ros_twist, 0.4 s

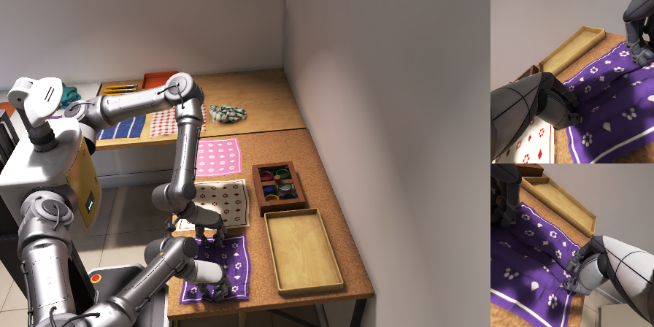R 486 -305 796, 0 0 -100, 100 -2 0, 18, tips 16 33 135, 25 64 135, 6 69 135, -11 61 132. L 492 -126 797, 2 -1 -100, -100 3 -2, 13, tips 16 -37 134, 25 -67 136, 7 -64 136, -11 -61 132. Base. Camera 543 -985 1805, 6 78 -63, 99 -11 -4

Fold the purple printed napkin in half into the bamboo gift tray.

right_twist: {linear: {x: 0.000, y: 0.000, z: 0.000}, angular: {x: 0.00, y: 0.00, z: 0.00}}
right_gripper: {position: 0.003}
right_thumb: {thumb_x: 0.000, thumb_y: 0.000, thumb_z: 0.000}
right_index: {index_x: 0.000, index_y: -0.012, index_z: 0.001}
right_middle: {middle_x: 0.000, middle_y: 0.000, middle_z: 0.000}
right_ring: {ring_x: 0.000, ring_y: -0.008, ring_z: -0.001}
left_twist: {linear: {x: 0.000, y: 0.000, z: 0.000}, angular: {x: 0.00, y: 0.00, z: 0.00}}
left_gripper: {position: 0.005}
left_thumb: {thumb_x: 0.002, thumb_y: -0.013, thumb_z: 0.000}
left_index: {index_x: 0.000, index_y: 0.000, index_z: 0.000}
left_middle: {middle_x: 0.000, middle_y: -0.004, middle_z: 0.000}
left_ring: {ring_x: 0.000, ring_y: 0.016, ring_z: 0.000}
cmd_vel: {linear: {x: 0.000, y: 0.000}, angular: {z: 0.000}}
